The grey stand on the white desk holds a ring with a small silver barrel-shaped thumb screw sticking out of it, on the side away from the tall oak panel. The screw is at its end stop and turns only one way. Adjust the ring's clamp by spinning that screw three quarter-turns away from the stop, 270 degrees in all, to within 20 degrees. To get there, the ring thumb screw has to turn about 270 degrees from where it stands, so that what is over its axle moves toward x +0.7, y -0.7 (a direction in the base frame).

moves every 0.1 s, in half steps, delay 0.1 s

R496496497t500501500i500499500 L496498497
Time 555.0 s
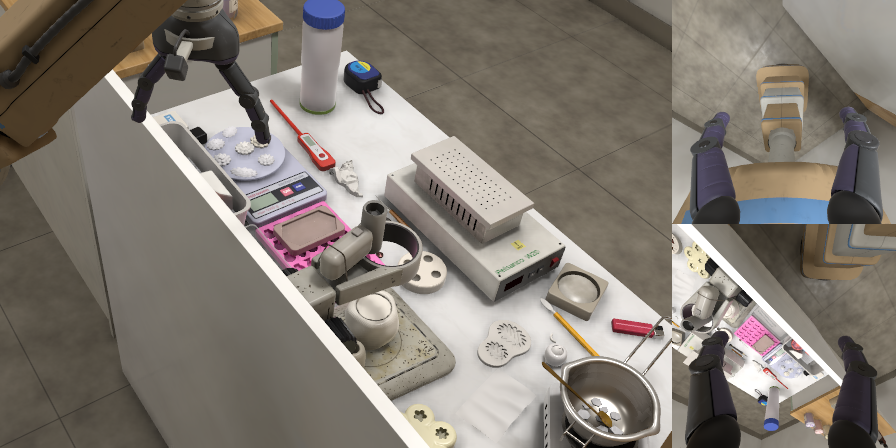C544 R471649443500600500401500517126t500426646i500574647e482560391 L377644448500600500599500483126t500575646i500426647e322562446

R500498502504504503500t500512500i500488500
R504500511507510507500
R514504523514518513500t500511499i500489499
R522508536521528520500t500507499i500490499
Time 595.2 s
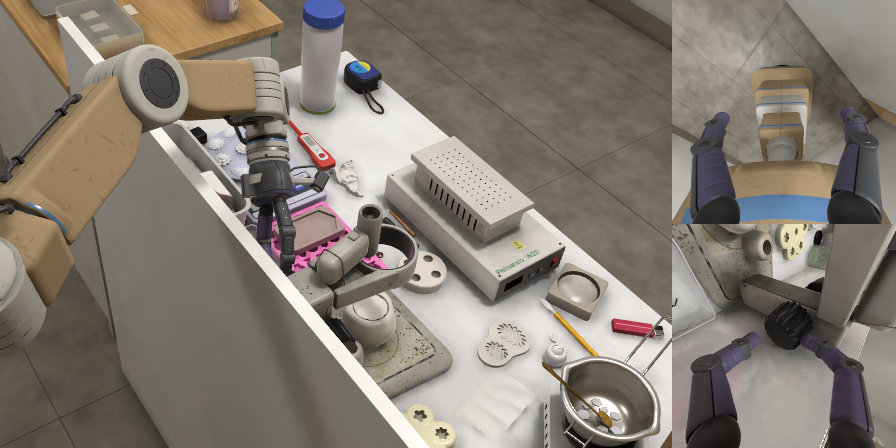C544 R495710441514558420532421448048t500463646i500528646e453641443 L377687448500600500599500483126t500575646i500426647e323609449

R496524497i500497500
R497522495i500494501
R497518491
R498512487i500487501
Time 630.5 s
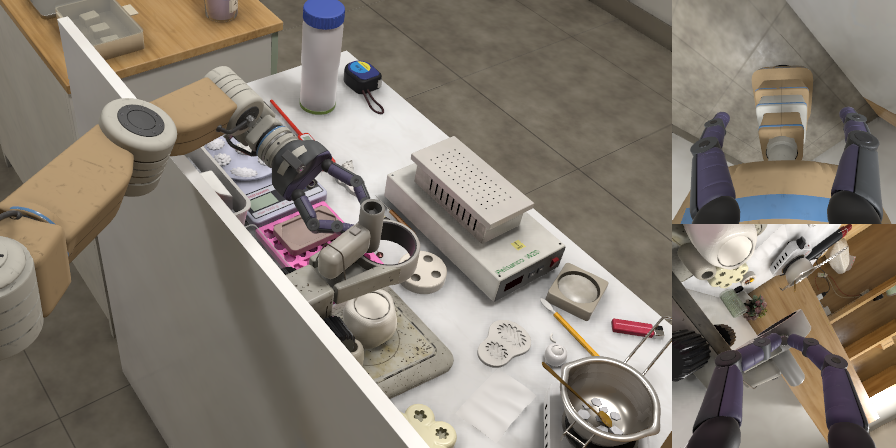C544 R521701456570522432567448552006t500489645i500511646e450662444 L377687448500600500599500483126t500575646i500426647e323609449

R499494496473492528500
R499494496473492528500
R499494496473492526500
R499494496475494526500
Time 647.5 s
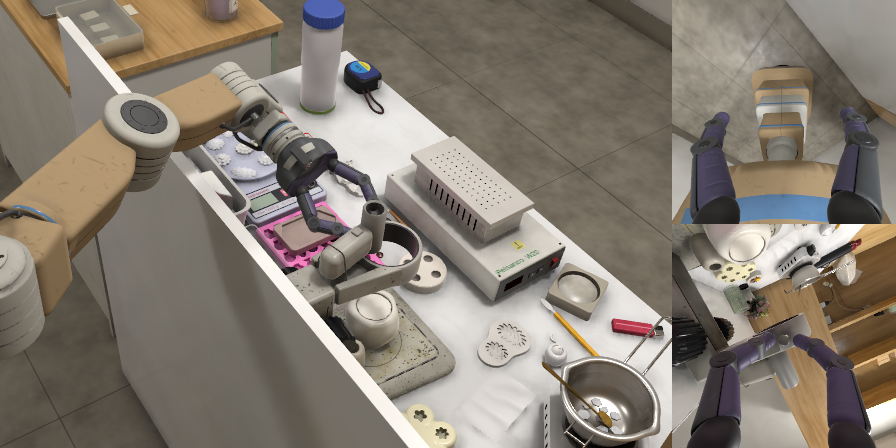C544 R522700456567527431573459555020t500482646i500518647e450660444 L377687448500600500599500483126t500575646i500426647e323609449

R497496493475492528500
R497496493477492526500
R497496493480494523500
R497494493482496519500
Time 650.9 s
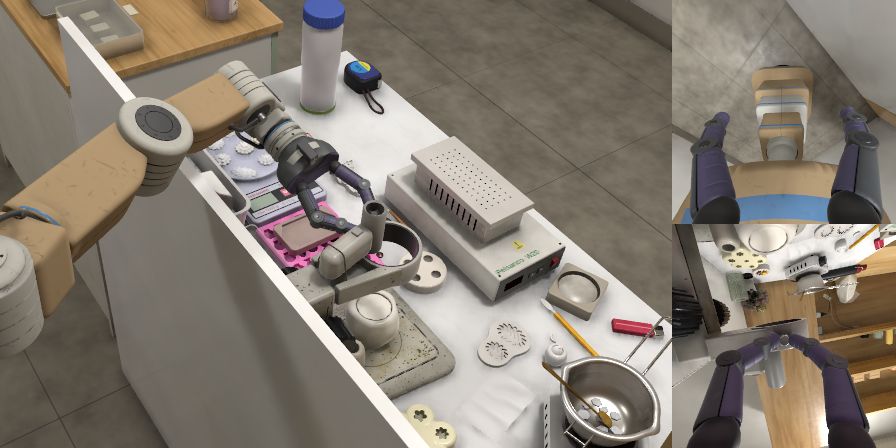C544 R522700456566527430575477562009t500488646i500513647e454660442 L377687448500600500599500483126t500575646i500426647e323609449

R497496495526508470500
R497496495526508470500
R495496495525508472500
R495496495525506472500
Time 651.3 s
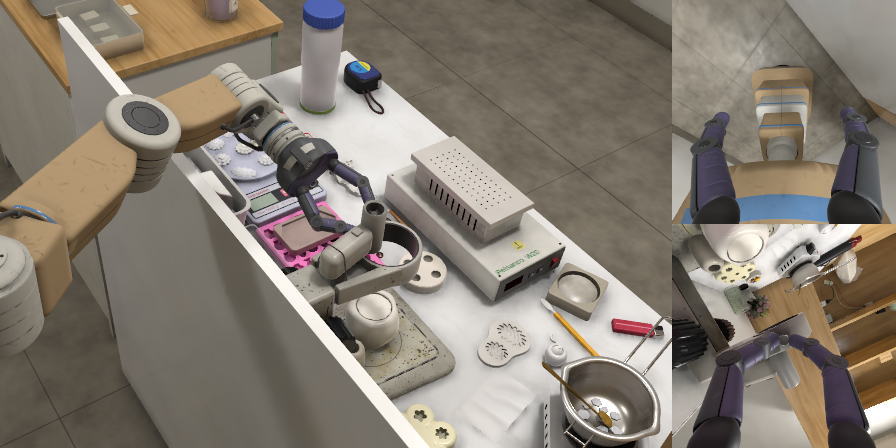C544 R522700456567526431571451551008t500487646i500512646e451660444 L377687448500600500599500483126t500575646i500426647e323609449

R497496495528506470500
R495494495528508470500i500493498
R497494495528508470500
R497496495527506472500
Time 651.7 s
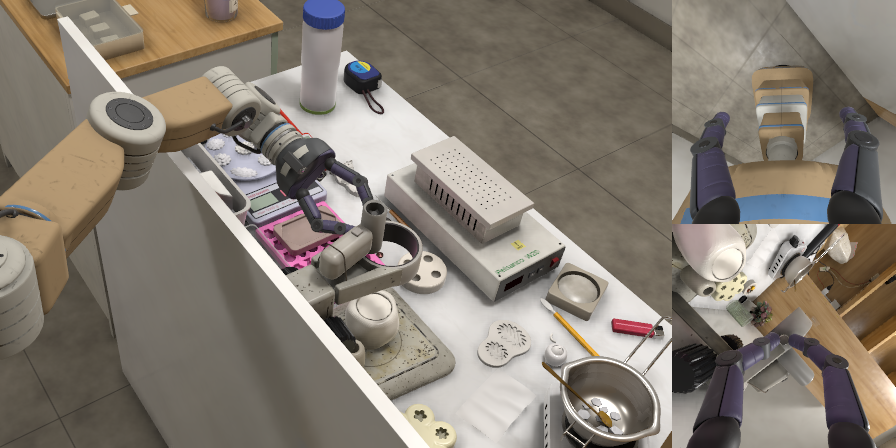C544 R522700456569524431561429536009t500487646i500512647e446660445 L377687448500600500599500483126t500575646i500426647e323609449

R497496495527506472500
R494496497527506472500
R496496497525506472500
R496496497523506476500
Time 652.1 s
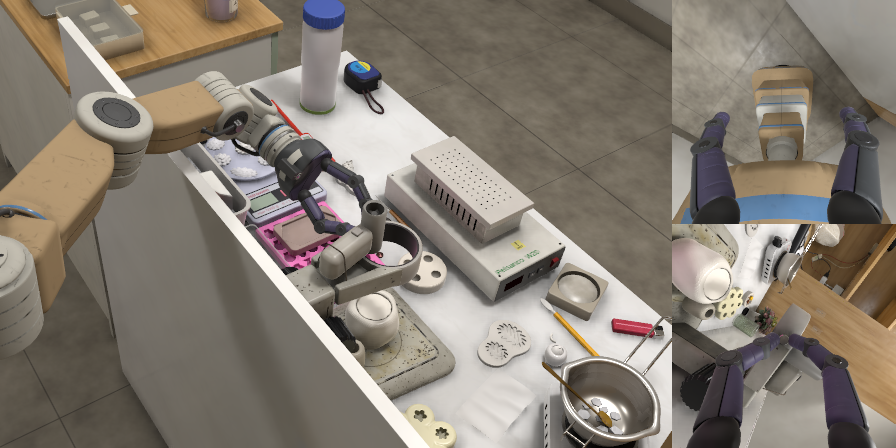C544 R522700456570523433546413518009t500487646i500512647e442661445 L377687448500600500599500483126t500575646i500426647e323609449

R497496495520506479500
R497496495515504484500
R497496495510502492500
hold
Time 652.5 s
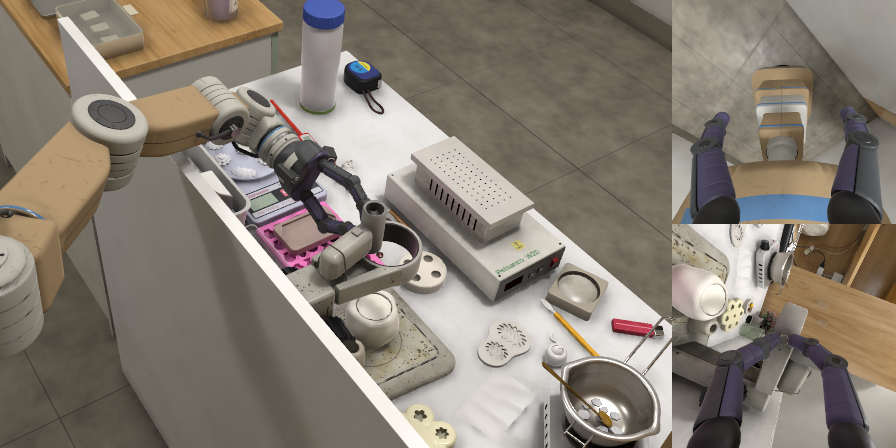C544 R522700456571522433534406506009t500487647i500512647e441662446 L377687448500600500599500483126t500575646i500426647e323609449

R497496495500500498500
hold
hold
R497496495497500504500t500508497i500492497
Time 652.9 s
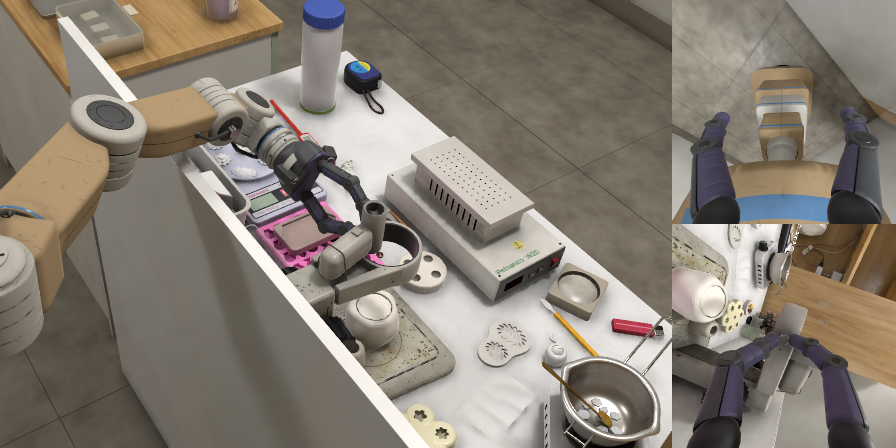C544 R522700456571521433533406505009t500487647i500512647e440662446 L377687448500600500599500483126t500575646i500426647e323609449

R499496496495498505500t500509496i500490496
R499496496490498510500
R499496496485496516500t500509496
R499496496480494521500
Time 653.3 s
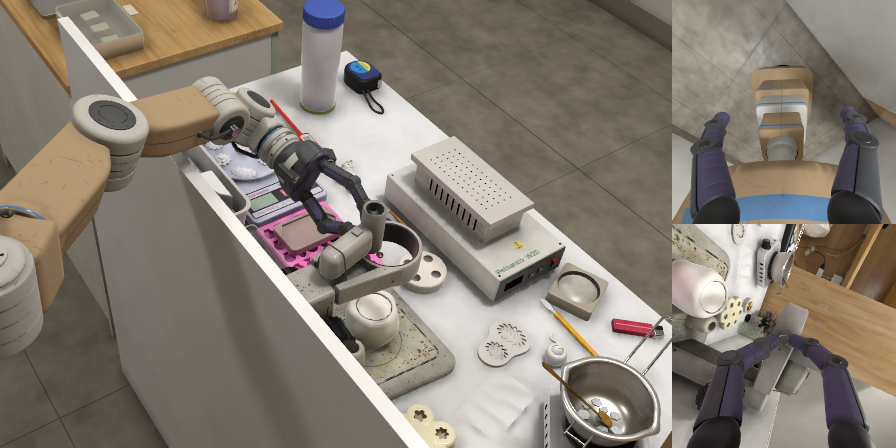C544 R522700456571522433538408511008t500488646i500512646e441662445 L377687448500600500599500483126t500575646i500426647e323609449

R497494495477494526500
R497494495475494528500t500509496i500489496
R497494495473494528500i500490496
R497496495473492526500
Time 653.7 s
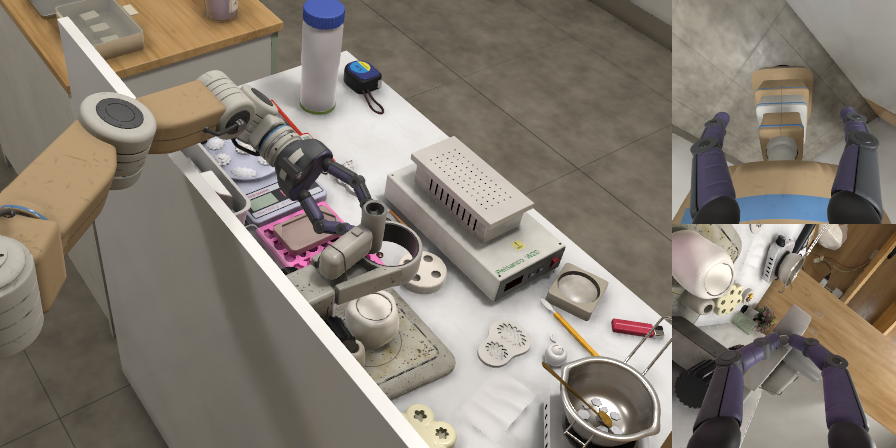C544 R522700456570524432554420527008t500488646i500512646e443661445 L377687448500600500599500483126t500575646i500426647e323609449

R497496495475492526500
R497494495475494528500
R497494495475494528500
R497494495475492528500
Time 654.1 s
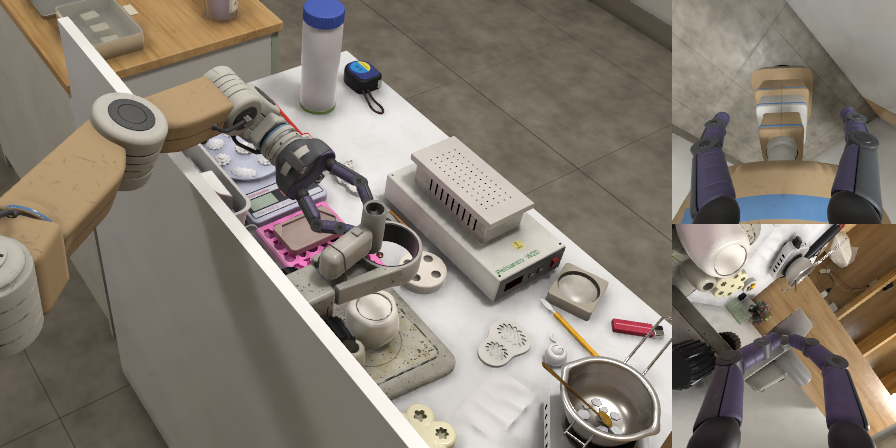C544 R522700456568525431566439544008t500488646i500512646e447660445 L377687448500600500599500483126t500575646i500426647e323609449

R497494495475492528500
R497494495475492528500t500510496i500487495
R497496493475492528500t500508497i500489496
R497496495475492528500t500509496i500488495
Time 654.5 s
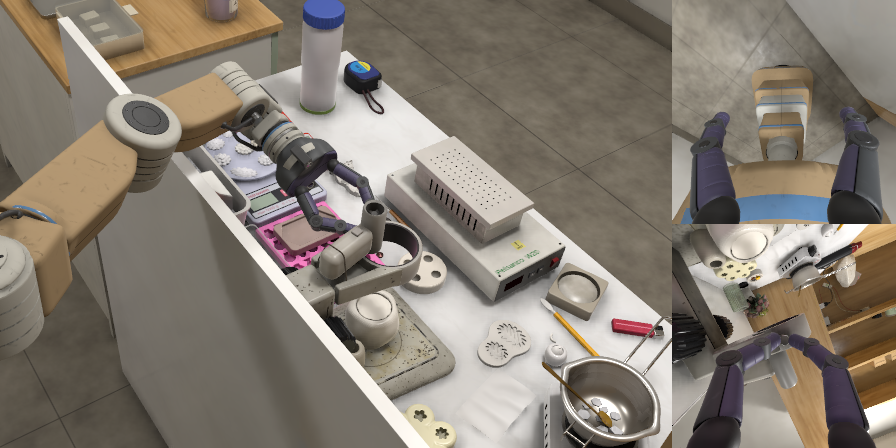C544 R522700456567526431573462557008t500488646i500512647e451660444 L377687448500600500599500483126t500575646i500426647e323609449

R497496495475492526500t500510495i500485493
R497494493478494523500t500507497i500489495
R497496493482494519500t500509496i500486494
R497496495487496514500t500507497i500489495
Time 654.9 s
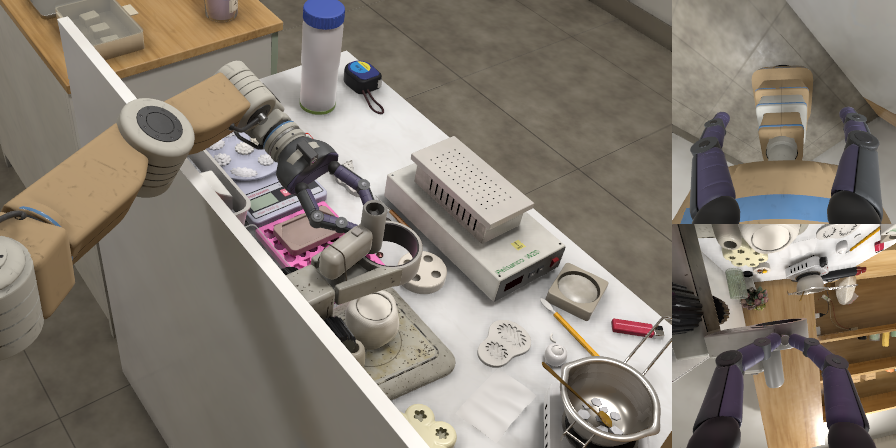C544 R522700456566527430575485565008t500489645i500513647e455660442 L377687448500600500599500483126t500575646i500426647e323609449

R497496495492498509500t500508497i500487495
hold
R497496493500498502500t500507497i500489495
hold
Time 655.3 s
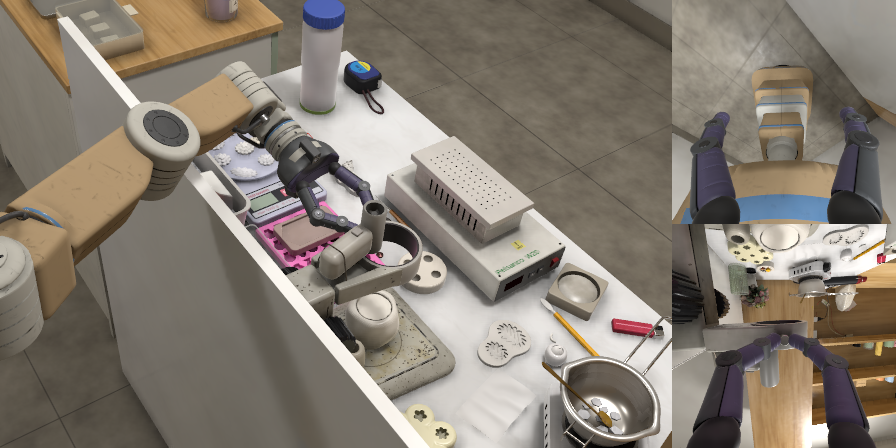C544 R522700456565527429575493566008t500488645i500513647e456661442 L377687448500600500599500483126t500575646i500426647e323609449

R497494495500500500500t500508497i500487495
R497496495t500507497i500488495
hold
Rt500506497i500491496
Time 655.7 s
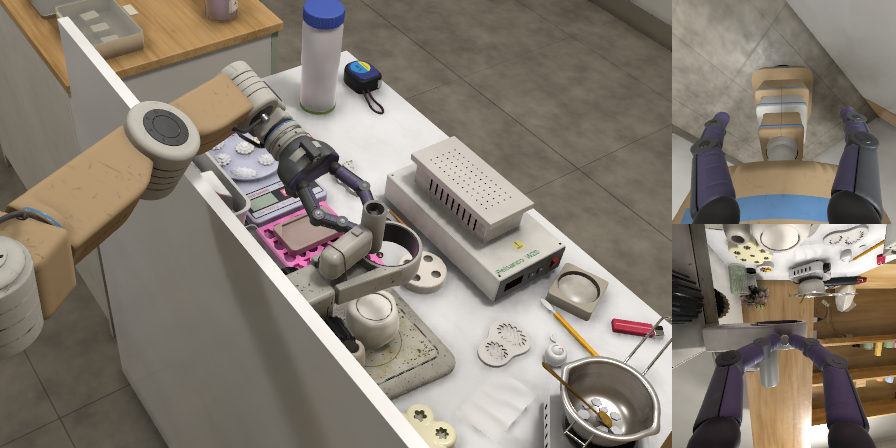C544 R522700456565528429575493566008t500488645i500513647e456661442 L377687448500600500599500483126t500575646i500426647e323609449

Rt500502499i500497499
Rt500499500i500501500
Rt500497500i500503500
Rt500495500i500505500
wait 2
R495494493i500501500
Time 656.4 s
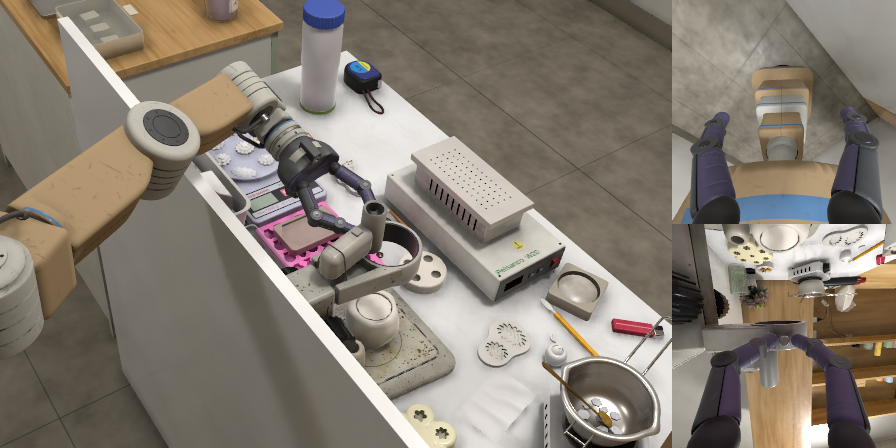C544 R522701456565528430574493566017t500483645i500517647e456661442 L377687448500600500599500483126t500575646i500426647e323609449

Rt500499501
hold
hold
R497496493503500496500
R497496493508502491500
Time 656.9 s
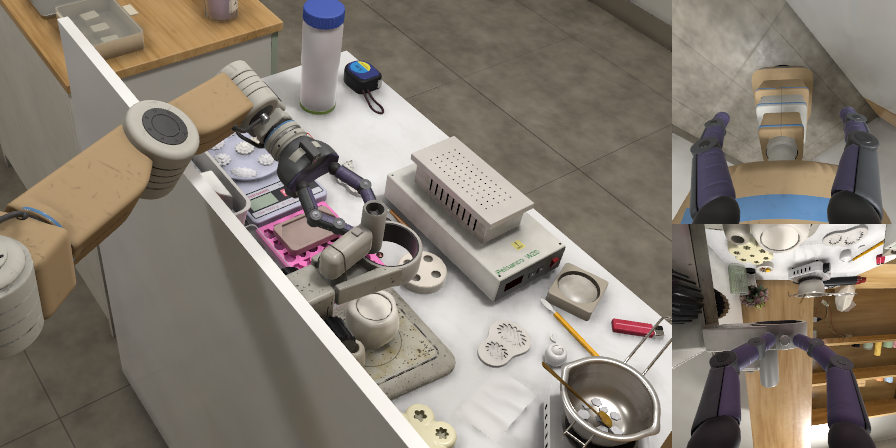C544 R522700456565528430574493566020t500482646i500518647e456660442 L377687448500600500599500483126t500575646i500426647e323609449

R497494493515504482500
R497496495520506477500t500499500
R495496495523508472500
R495496495526508470500
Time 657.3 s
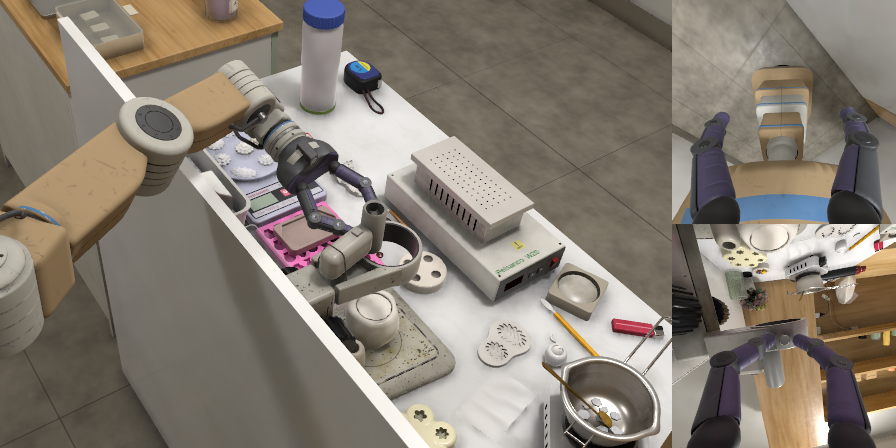C544 R522700456566527430575479563020t500482646i500518647e454660442 L377687448500600500599500483126t500575646i500426647e323609449

R495496495526508468500
R494494497526506468500
R497496495528506470500
R497496495528506470500
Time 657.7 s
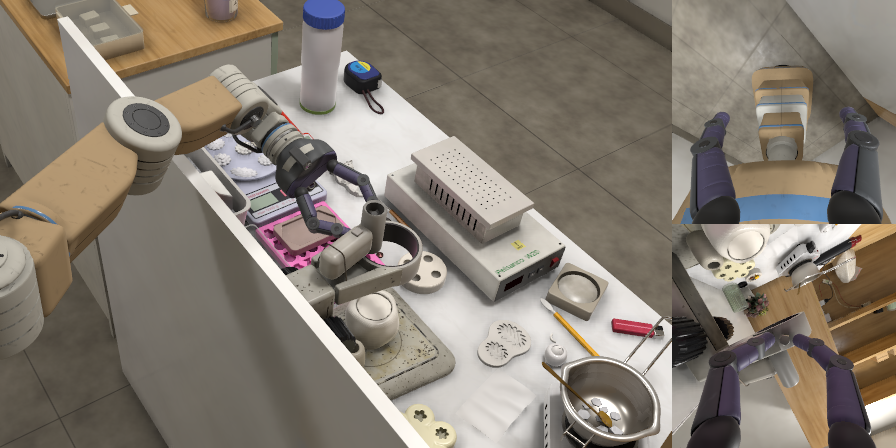C544 R522700456568524431570452553020t500481646i500518647e450661444 L377687448500600500599500483126t500575646i500426647e323609449

R497496495528506470500
R497496495526506470500
R495496495525506472500
R494496497525506474500
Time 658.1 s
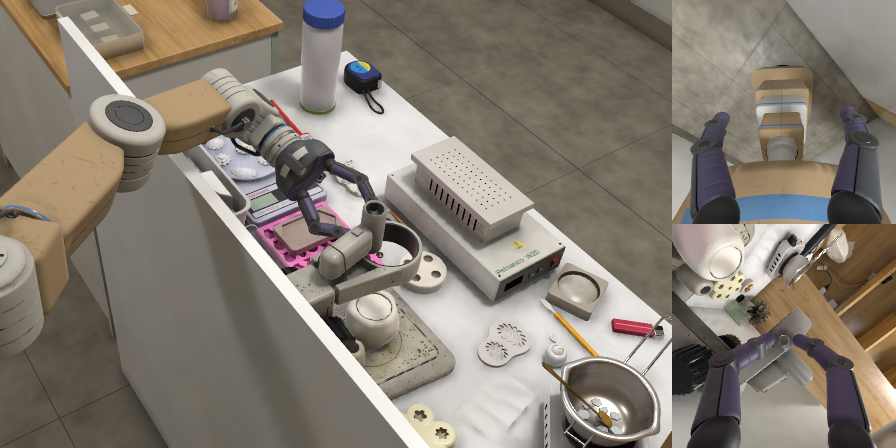C544 R522700456570522432560429538020t500481646i500518647e446661445 L377687448500600500599500483126t500575646i500426647e323609449

R497496495520504479500
R497496495510502488500
R497496495505500495500
hold
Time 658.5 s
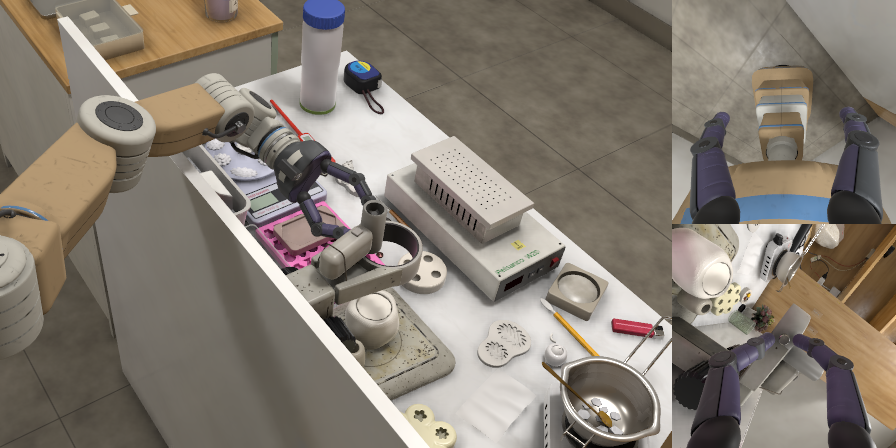C544 R522700456571521432549417526020t500481646i500518647e443662445 L377687448500600500599500483126t500575646i500426647e323609449

hold
hold
Rt500506500i500494500
hold
Rt500506500
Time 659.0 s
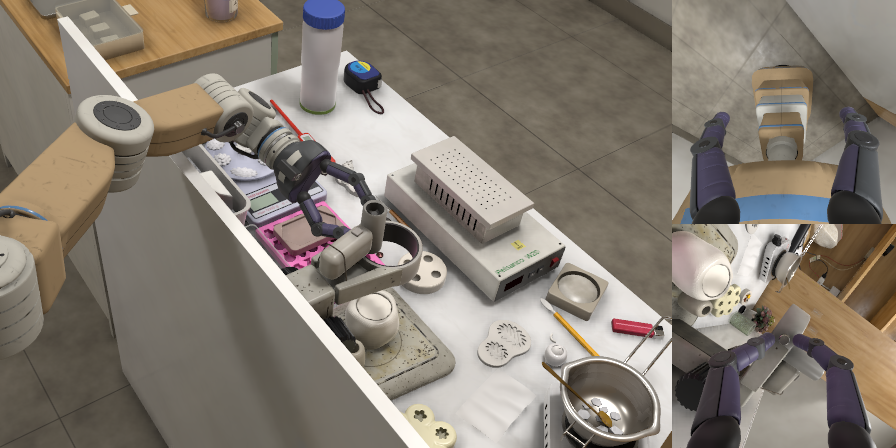C544 R522700456571521433549416525019t500482646i500517647e443662445 L377687448500600500599500483126t500575646i500426647e323609449

Rt500506500i500494500
Rt500502499i500497499
Rt500507497i500488495
R499496496t500513493i500479489
Rt500517491i500474486
hold
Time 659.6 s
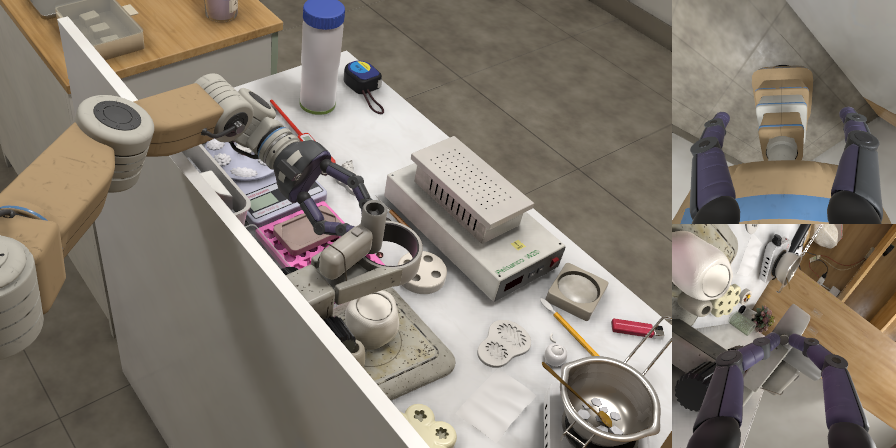C544 R522700456571521433549417525008t500488646i500512647e443662445 L377687448500600500599500483126t500575646i500426647e323609449

Rt500517492
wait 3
R496494497
R496494499
hold
R496494499500500498500
hold
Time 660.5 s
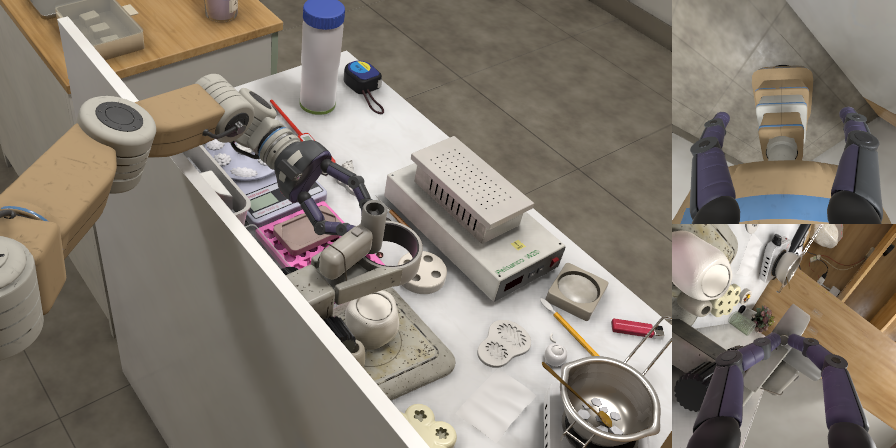C544 R522700456571521433549417525007t500488646i500511646e443662445 L377687448500600500599500483126t500575646i500426647e323609449

hold
R496494499497500504500
R496494499492498509500
R496494499485496516500
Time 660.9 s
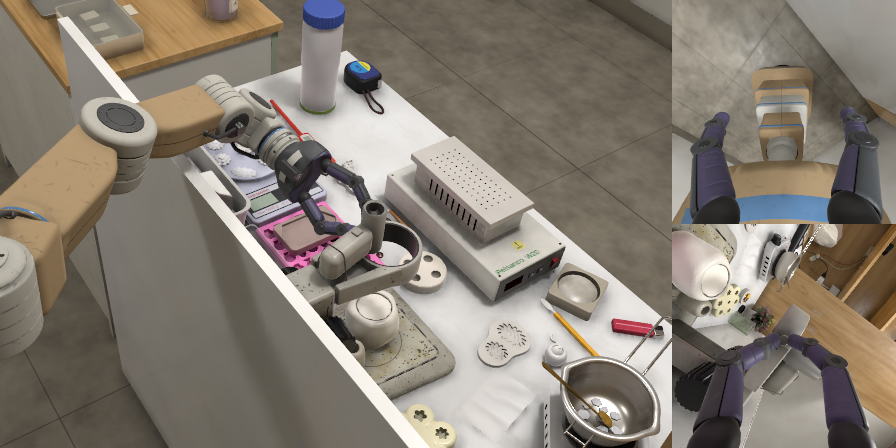C544 R522700456571521432549417526007t500488646i500511646e444662445 L377687448500600500599500483126t500575646i500426647e323609449

R496494499480494523500
R496494497477494526500
R496494497475494528500
R496494499472492530500
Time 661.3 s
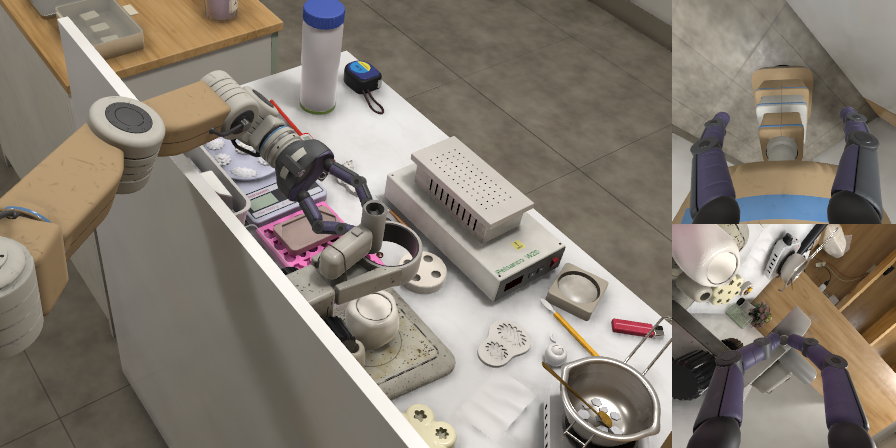C544 R522700456570522432559429537007t500488646i500511646e446661445 L377687448500600500599500483126t500575646i500426647e323609449

R496494497472492530500
R496494497472492532500
R496494497474492532500
R496494497474492530500
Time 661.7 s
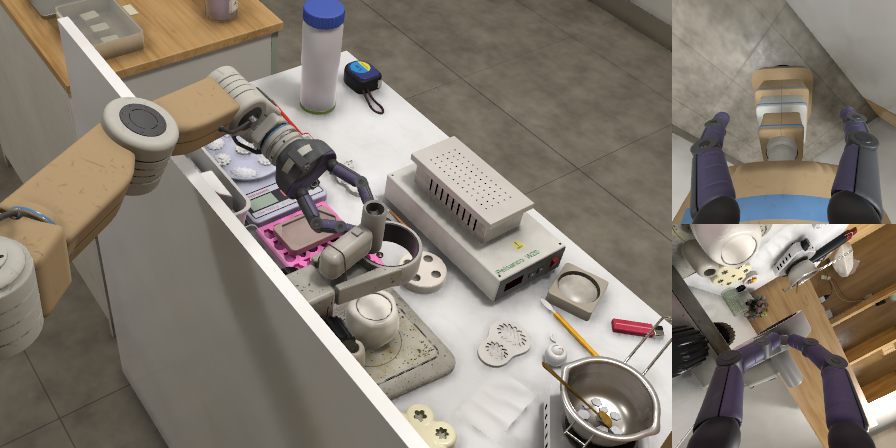C544 R522700456568524431570452552007t500488646i500511646e451661443 L377687448500600500599500483126t500575646i500426647e323609449

R496494497474492530500
R496494497477492528500
R494494497477492526500
R494494497482494521500
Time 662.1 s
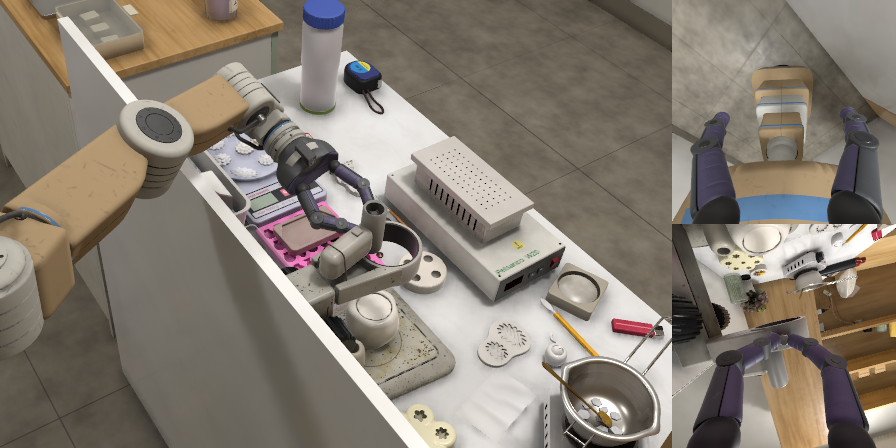C544 R522700456566527430575477562007t500488646i500511646e455661442 L377687448500600500599500483126t500575646i500426647e323609449

R495494495489496514500
R497494495495498507500
hold
hold
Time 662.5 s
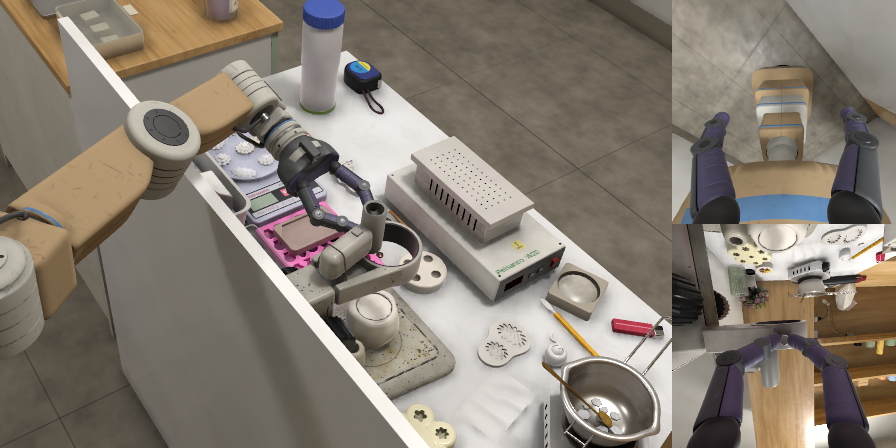C544 R522700456565528430575491566007t500488646i500512646e456661442 L377687448500600500599500483126t500575646i500426647e323609449

hold
Rt500509497i500487495
Rt500499500i500499500
Rt500498500i500502500
Rt500496500i500504500
Rt500495499i500505499
Rt500495500
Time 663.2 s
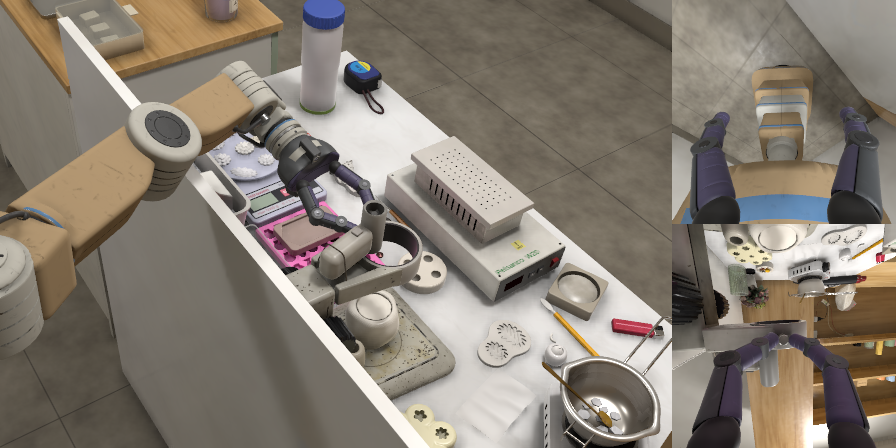C544 R522700456565528430575492566012t500485646i500514647e457661441 L377687448500600500599500483126t500575646i500426647e323609449

Rt500497500i500503500
R495496495
hold
hold
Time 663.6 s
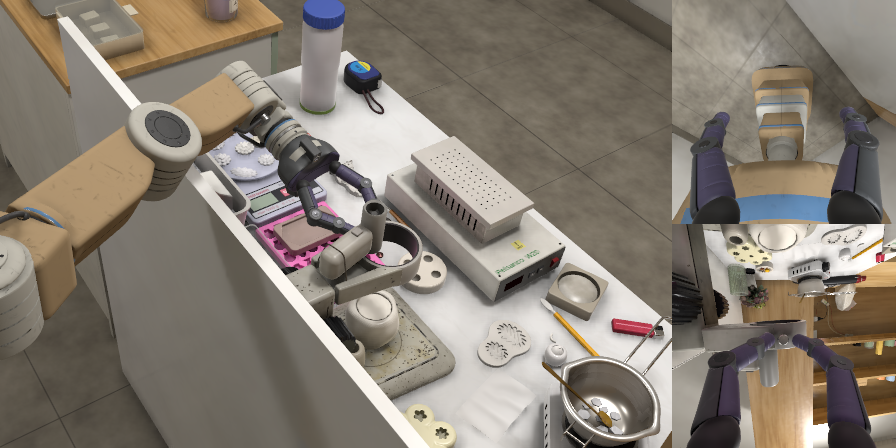C544 R522700456565528430575492566020t500481646i500518646e457661441 L377687448500600500599500483126t500575646i500426647e323609449

R495494493503500496500
R495494493505502493500
R495494493510504488500
R497496493516504480500
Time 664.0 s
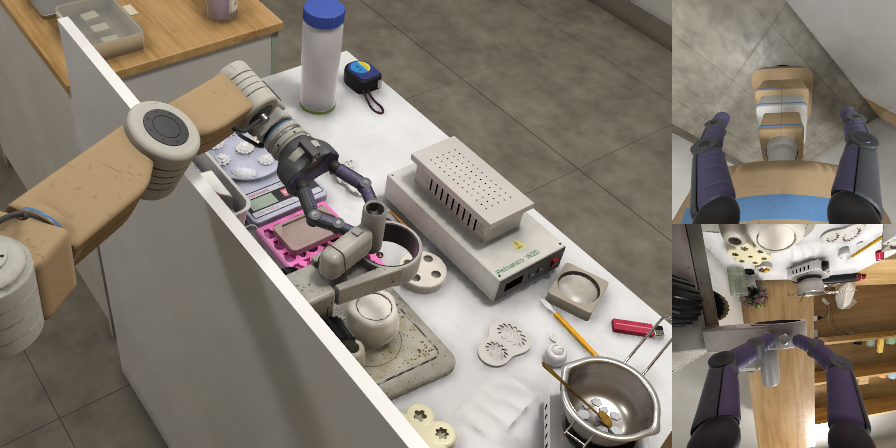C544 R522700456566527430575489565020t500481646i500518647e456661442 L377687448500600500599500483126t500575646i500426647e323609449

R497496495521506475500
R495496495525508472500
R495496495528508470500
R495496495526506470500
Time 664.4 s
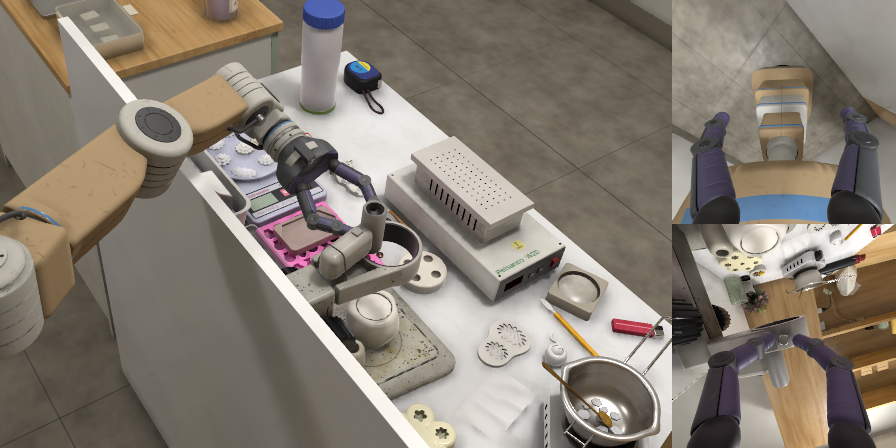C544 R522700456567526430574468559020t500481646i500518647e453661443 L377687448500600500599500483126t500575646i500426647e323609449

R494496497526506470500
R497496495526506468500
R497494495526506470500
R497496495528506470500
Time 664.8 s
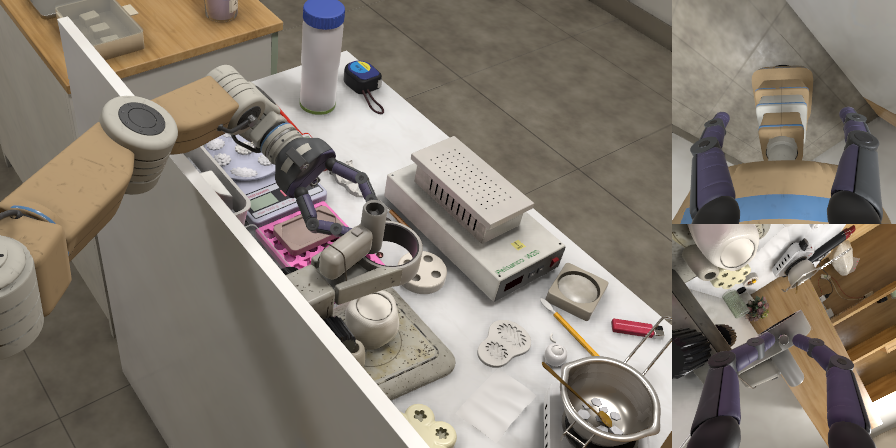C544 R522700456569523431567443547020t500481646i500518647e449661444 L377687448500600500599500483126t500575646i500426647e323609449

R495496495527506472500
R497496495525506472500
R497496495520504477500
R497496495515502484500
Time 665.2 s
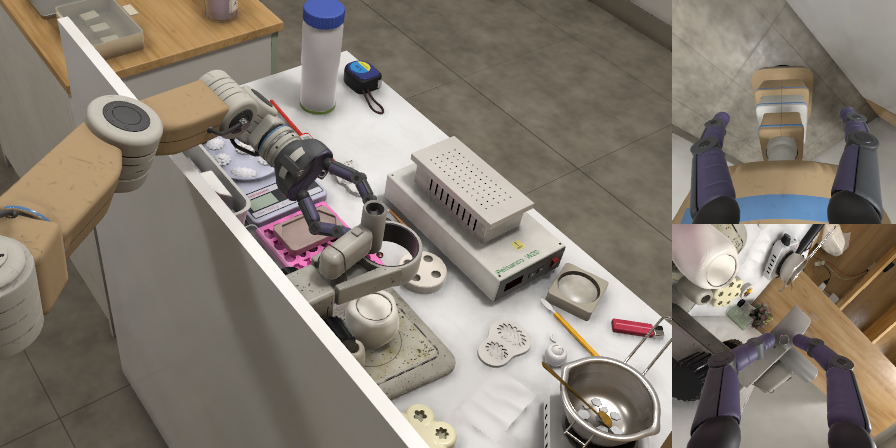C544 R522700456570522432555423532020t500481646i500518647e445662445 L377687448500600500599500483126t500575646i500426647e323609449

R497496495508502489500
hold
R497496495
hold
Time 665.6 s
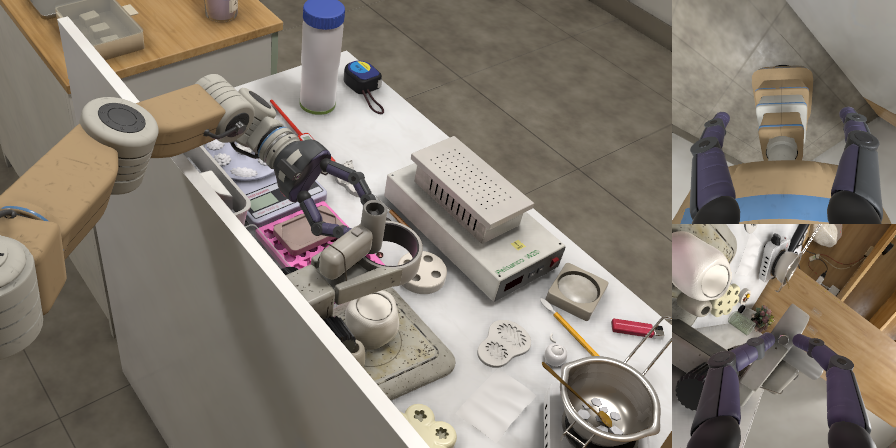C544 R522700456571520432548416525020t500481646i500518647e444663445 L377687448500600500599500483126t500575646i500426647e323609449

hold
Rt500505500i500495500
hold
Ri500495500
Rt500505500i500495500
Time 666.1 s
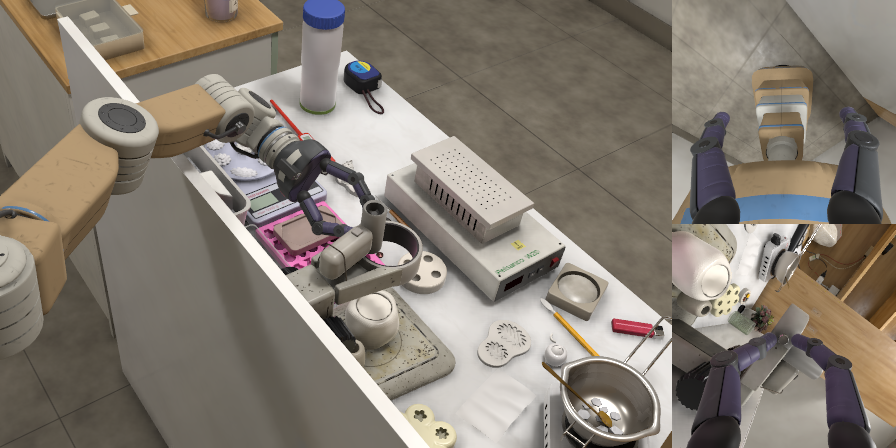C544 R522700456571520432548416526014t500484646i500515647e444662445 L377687448500600500599500483126t500575646i500426647e323609449

Rt500499500i500495500
Rt500501500i500499500
Rt500507497i500490495
Rt500514494i500482491
Rt500518492i500475487
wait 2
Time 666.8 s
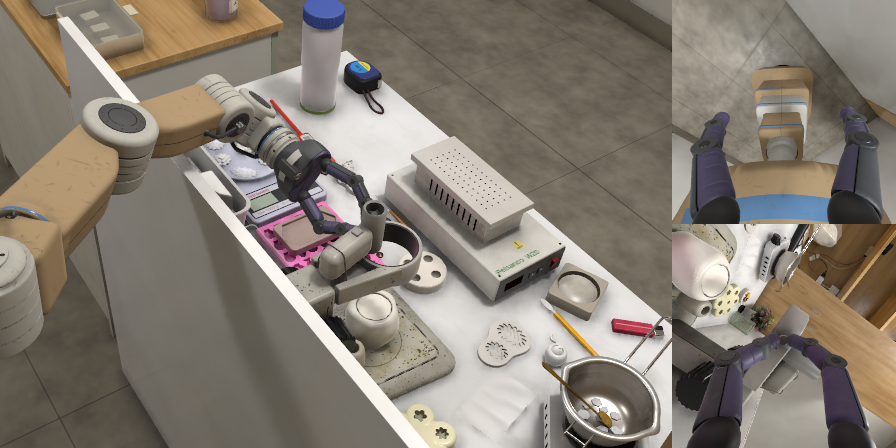C544 R522700456571520432548416526007t500487646i500511646e444662445 L377687448500600500599500483126t500575646i500426647e323609449

hold
Rt500508497i500487495
Rt500499500i500499500
Rt500498500i500502500
Rt500496500i500504500
Rt500496500i500504500
Ri500503500
Rt500499500i500503500
hold
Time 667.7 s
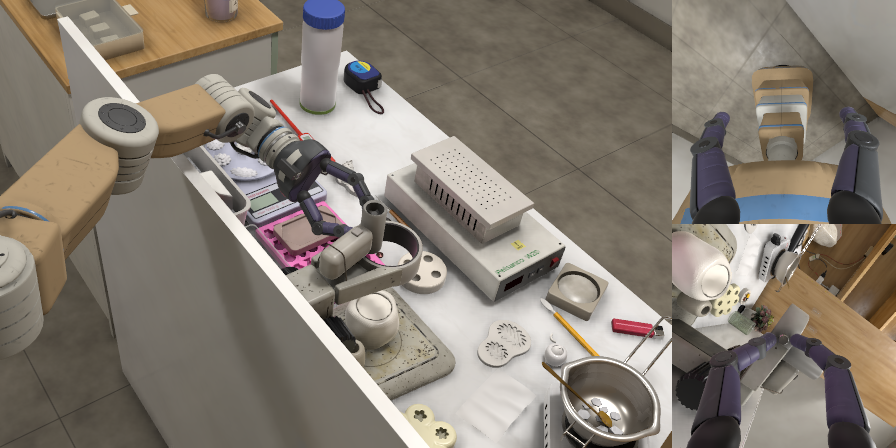C544 R522700456571520432548416526017t500482646i500516647e444662445 L377687448500600500599500483126t500575646i500426647e323609449

Rt500499500i500502500
R499496494
hold
R497496493
hold
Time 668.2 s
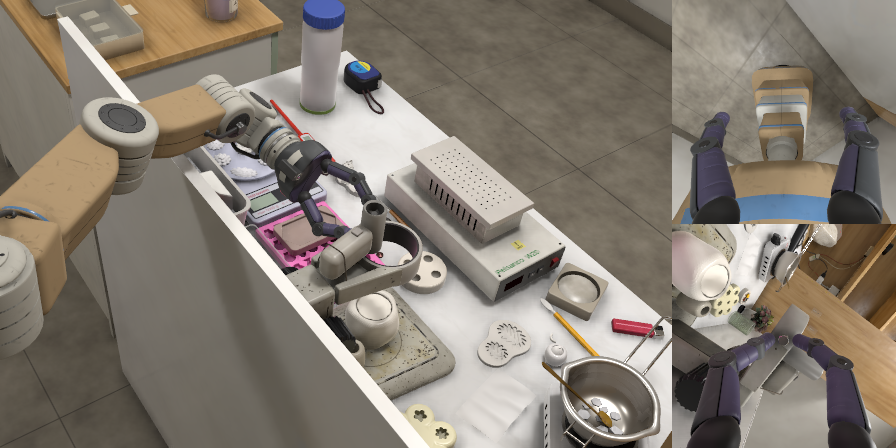C544 R522700456571520432548416526020t500481646i500518647e444662445 L377687448500600500599500483126t500575646i500426647e323609449

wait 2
Rt500505500i500495500
hold
Rt500505500i500495500
Rt500505500i500495500
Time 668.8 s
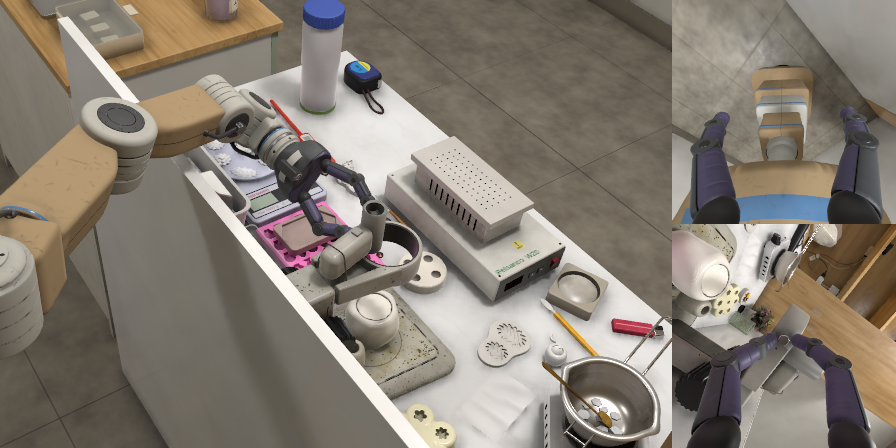C544 R522700456571520432548416526014t500485646i500515647e444662445 L377687448500600500599500483126t500575646i500426647e323609449

Rt500503500i500495500
Rt500503499i500495498
Rt500509495i500486493
Rt500515492i500477488
Rt500517492i500475487
hold
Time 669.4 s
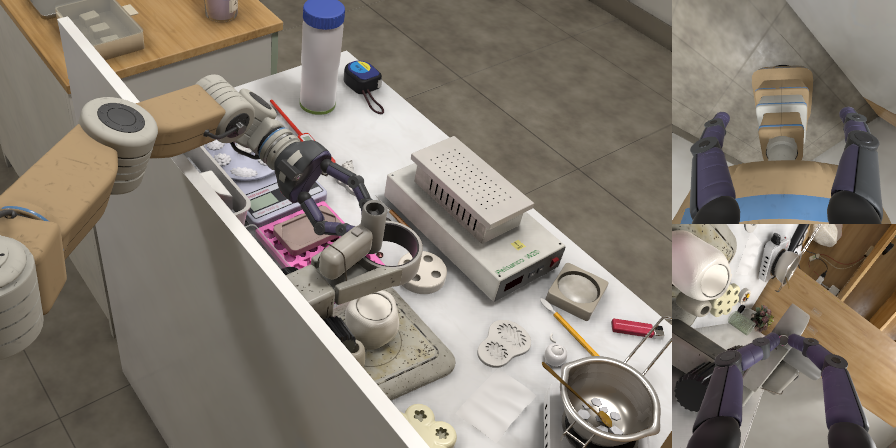C544 R522700456571520432548416526007t500488645i500511646e444662445 L377687448500600500599500483126t500575646i500426647e323609449

hold
R497496495497498504500
R497496495494498509500
R496494497487496516500
R496494497480496523500
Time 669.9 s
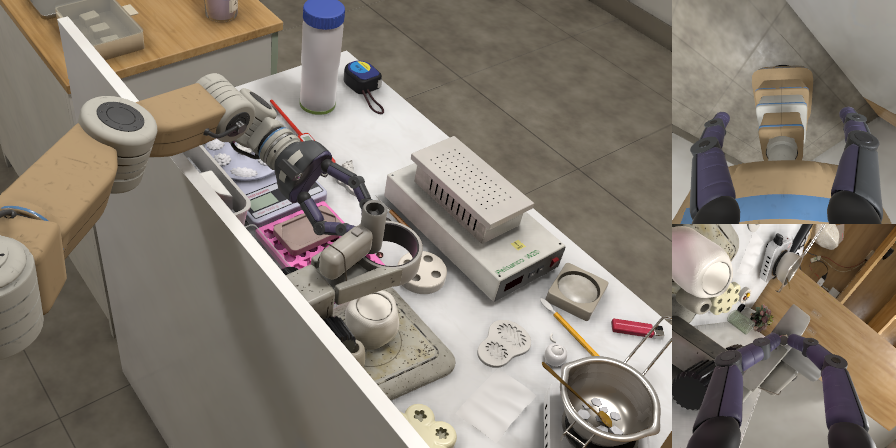C544 R522700456571521432552419528007t500488645i500511646e444662445 L377687448500600500599500483126t500575646i500426647e323609449

R497496495475494528500
R497496495474494530500
R497494495474494530500
R497494495472494530500
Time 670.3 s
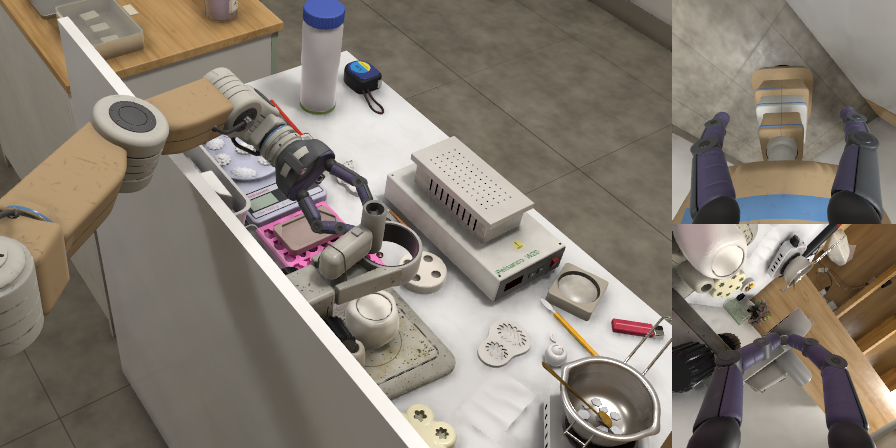C544 R522700456569523432564437543007t500488645i500511646e447661444 L377687448500600500599500483126t500575646i500426647e323609449

R497494495474492530500
R497494495474492530500
R497494495474492530500
R497496495474492530500
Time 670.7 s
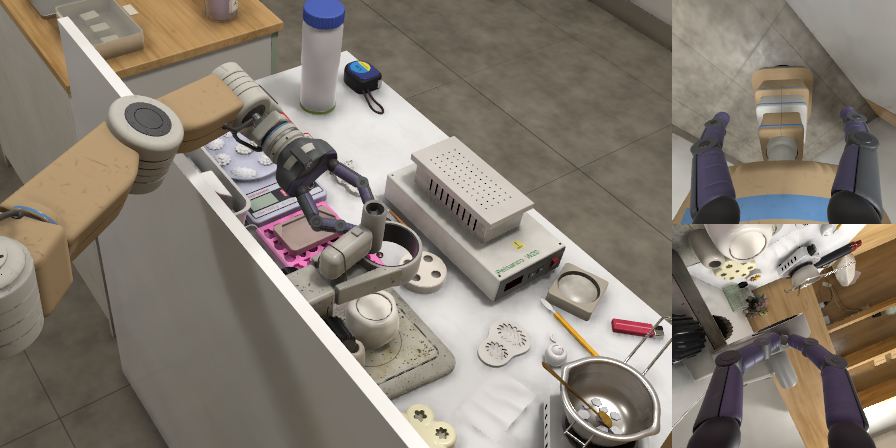C544 R522700456567526431573462557007t500488645i500511646e451660443 L377687448500600500599500483126t500575646i500426647e323609449

R497494495477492528500
R497494495477492524500
R497494495482494519500
R497496495490496512500
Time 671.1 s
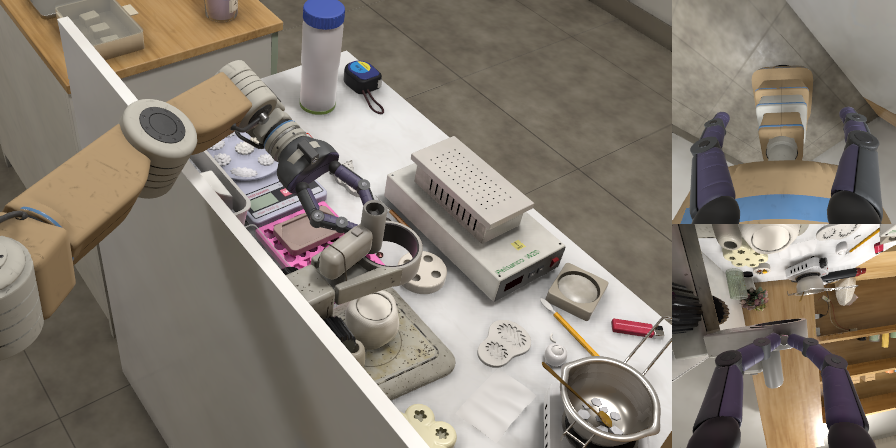C544 R522700456566527430575486565007t500488645i500511647e455660442 L377687448500600500599500483126t500575646i500426647e323609449

hold
hold
R497496495500500500500t500512495i500481491
Rt500504498i500493497
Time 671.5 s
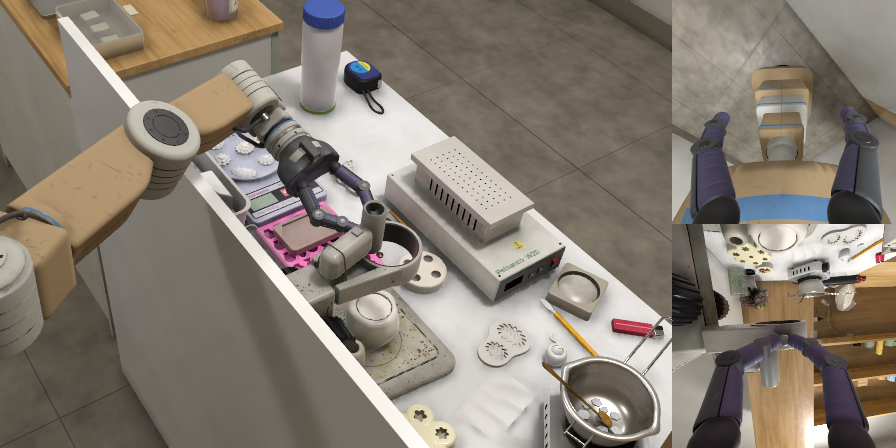C544 R522700456566528430575491566007t500488645i500512647e456660442 L377687448500600500599500483126t500575646i500426647e323609449

Rt500499500i500501500
Rt500497500i500503500
Rt500495500i500505500
hold
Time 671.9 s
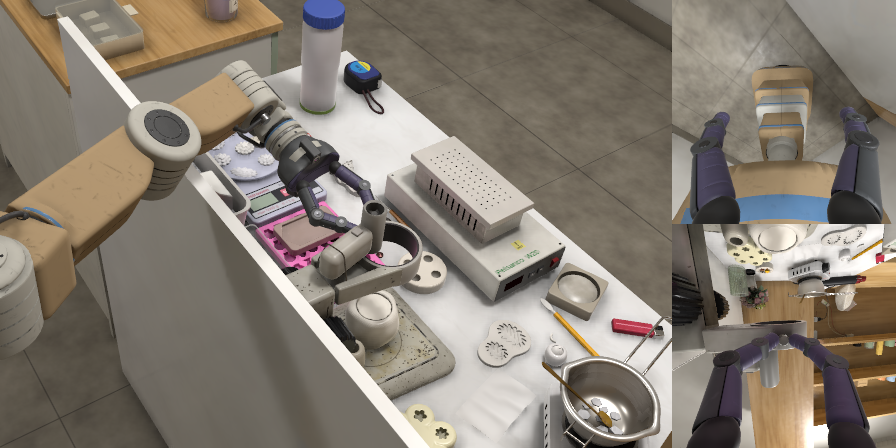C544 R522700456565528430575491566012t500486646i500514647e456661441 L377687448500600500599500483126t500575646i500426647e323609449

R495494493
R495494493i500502500
hold
hold
